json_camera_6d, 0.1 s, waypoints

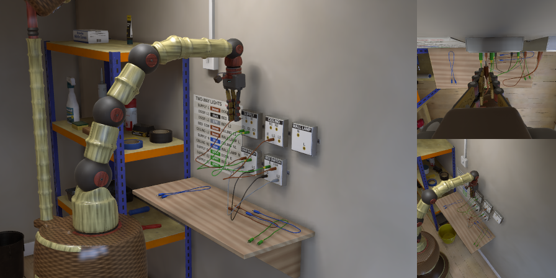R 109 -93 2294, 4 96 27, 59 19 -78, 10. Base. Camera 854, 0 -97 -24
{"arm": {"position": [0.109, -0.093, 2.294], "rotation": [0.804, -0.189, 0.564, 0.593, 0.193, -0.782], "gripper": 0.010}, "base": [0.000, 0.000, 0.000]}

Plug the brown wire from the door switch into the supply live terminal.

{"arm": {"position": [0.120, -0.081, 2.303], "rotation": [0.805, -0.194, 0.560, 0.591, 0.185, -0.785], "gripper": 0.000}, "base": [0.001, -0.001, 0.000]}
